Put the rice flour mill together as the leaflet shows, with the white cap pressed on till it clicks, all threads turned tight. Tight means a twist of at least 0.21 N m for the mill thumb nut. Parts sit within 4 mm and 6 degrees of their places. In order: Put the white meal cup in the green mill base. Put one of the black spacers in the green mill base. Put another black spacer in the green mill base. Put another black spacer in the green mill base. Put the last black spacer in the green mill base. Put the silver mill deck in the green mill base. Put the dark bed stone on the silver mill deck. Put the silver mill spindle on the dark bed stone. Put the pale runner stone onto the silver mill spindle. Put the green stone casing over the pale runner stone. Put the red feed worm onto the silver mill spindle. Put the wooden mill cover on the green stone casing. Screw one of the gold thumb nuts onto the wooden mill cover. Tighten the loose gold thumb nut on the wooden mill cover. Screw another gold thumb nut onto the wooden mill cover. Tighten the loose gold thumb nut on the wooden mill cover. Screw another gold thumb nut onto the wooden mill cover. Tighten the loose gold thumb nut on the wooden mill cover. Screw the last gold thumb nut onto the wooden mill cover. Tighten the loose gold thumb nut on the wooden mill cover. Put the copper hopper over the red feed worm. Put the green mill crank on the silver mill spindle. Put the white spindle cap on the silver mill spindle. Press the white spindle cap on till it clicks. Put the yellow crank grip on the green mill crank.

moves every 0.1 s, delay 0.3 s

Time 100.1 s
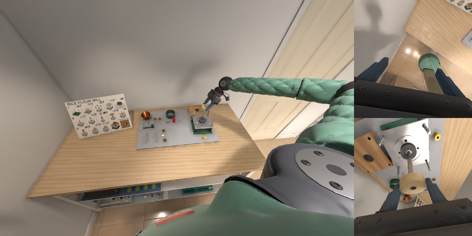C545 R553644422453588497507501400057e665560337 L318548285500600500589500545110e330500159 E474545

R500510499
R500509499
R500507498
R500503498
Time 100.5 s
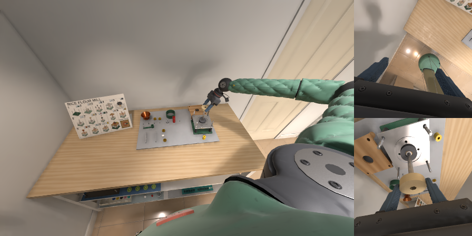C545 R552647422453588497506501400057e664561338 L318548285500600500589500545110e330500159 E474545

hold
hold
R500509499
R500520499
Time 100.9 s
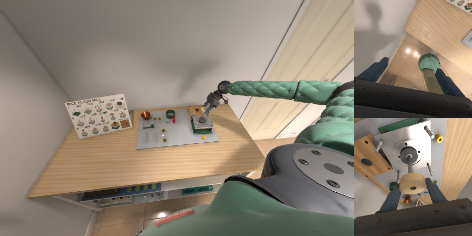C545 R552650422453588497506500400057e664561338 L318548285500600500589500545110e330500158 E474545

R500527499
R501529499
R500528499
R501528499500500500500e489508513
